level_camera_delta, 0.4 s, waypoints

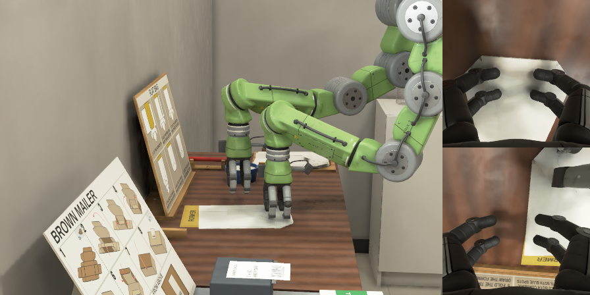R 45 577 1894, 0 100 -1, 7 -1 -100, 53, tips 19 -35 134, 18 35 135, -18 35 135, -18 -35 135. L 140 615 1789, -1 100 0, 7 0 -100, 45, tips 18 31 131, 18 -30 131, -18 -30 131, -18 30 131. Base. Camera 617, 0 24 97, 100 0 0

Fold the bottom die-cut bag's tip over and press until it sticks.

R500500500500500500501t500500501i500500500m500500500r500499500 L501502500499500500499t500499501i500501500m500500500r500500500 B500500500
